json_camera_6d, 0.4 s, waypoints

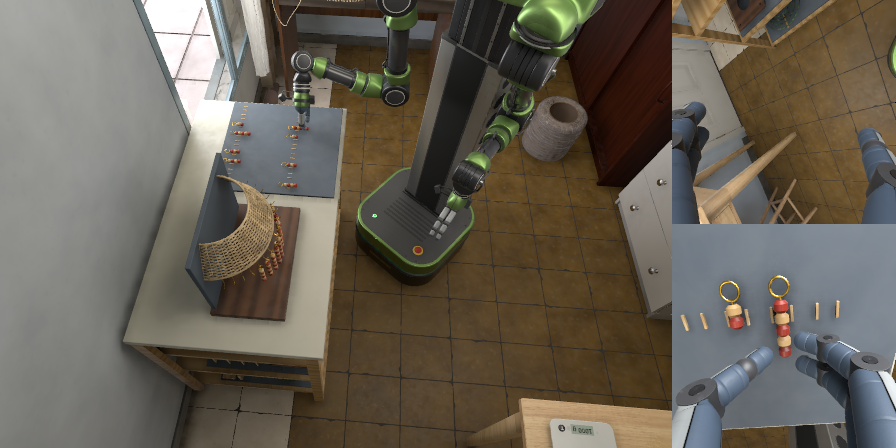R -122 -387 1720, 0 51 86, 8 -86 51, 18, tips 0 -18 146, 12 17 147, -12 17 147. L 359 11 1521, -32 79 52, 51 -32 80, 126, tips 0 75 145, 12 -74 147, -12 -74 146. Base. Camera 1340, 0 -51 -86
{"right": {"position": [-0.122, -0.387, 1.720], "rotation": [-0.997, -0.070, 0.041, 0.081, -0.857, 0.508], "gripper": 0.018, "thumb": [0.000, -0.018, 0.146], "index": [0.012, 0.017, 0.147], "middle": [-0.012, 0.017, 0.147]}, "left": {"position": [0.359, 0.011, 1.521], "rotation": [-0.801, -0.517, 0.301, 0.507, -0.319, 0.801], "gripper": 0.126, "thumb": [0.000, 0.075, 0.145], "index": [0.012, -0.074, 0.147], "middle": [-0.012, -0.074, 0.146]}, "base": [0.000, 0.000, 0.000]}

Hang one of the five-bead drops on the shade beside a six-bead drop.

{"right": {"position": [-0.125, -0.374, 1.742], "rotation": [-0.997, -0.070, 0.040, 0.080, -0.857, 0.509], "gripper": 0.018, "thumb": [0.000, -0.018, 0.146], "index": [0.012, 0.017, 0.147], "middle": [-0.012, 0.017, 0.147]}, "left": {"position": [0.359, 0.011, 1.521], "rotation": [-0.801, -0.517, 0.301, 0.507, -0.319, 0.801], "gripper": 0.126, "thumb": [0.000, 0.075, 0.145], "index": [0.012, -0.074, 0.147], "middle": [-0.012, -0.074, 0.146]}, "base": [0.000, 0.000, 0.000]}
